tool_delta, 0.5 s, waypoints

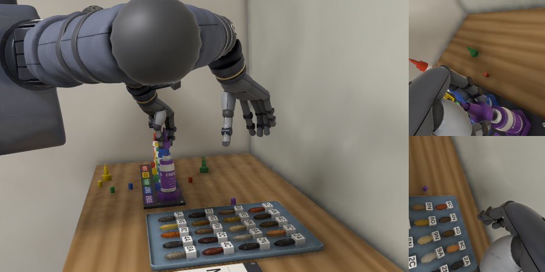R 68 158 857, 0 100 0, 57 0 82, 96, tips 15 -12 123, 21 106 124, 4 106 125, -13 107 122, -28 104 102. L -121 226 1172, 0 100 0, -39 0 -92, 22, tips 15 -26 124, 24 -63 126, 7 -64 125, -10 -43 56, -22 -42 51. Base. Camera 395, -1 18 98, 100 5 0

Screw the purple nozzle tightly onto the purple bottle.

R500500500 L502500509500500500485t503477492i498514496m499511496r500501500l500500500 B500500500
